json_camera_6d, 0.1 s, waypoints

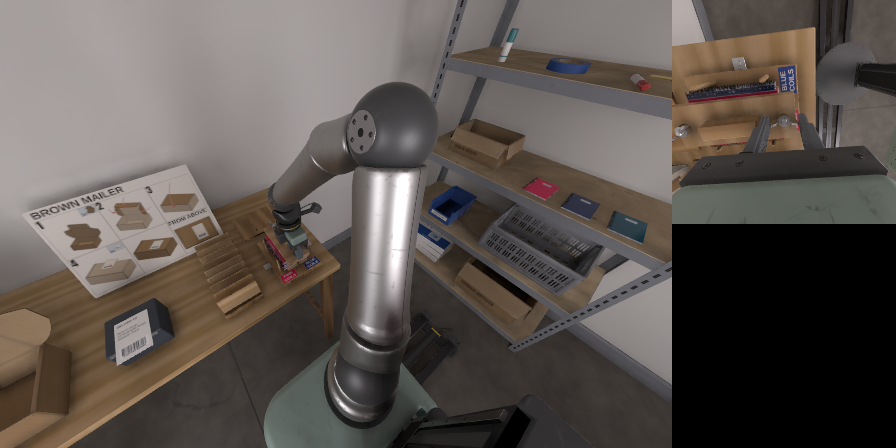R -130 85 721, 1 70 72, 58 58 -57, 41. Base. Camera 1490, 0 -69 -72
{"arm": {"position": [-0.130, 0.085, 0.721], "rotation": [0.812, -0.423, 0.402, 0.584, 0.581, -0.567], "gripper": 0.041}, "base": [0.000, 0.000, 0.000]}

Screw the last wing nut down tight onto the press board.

{"arm": {"position": [-0.132, 0.085, 0.722], "rotation": [0.995, -0.070, 0.069, 0.099, 0.719, -0.688], "gripper": 0.034}, "base": [0.000, 0.000, 0.000]}
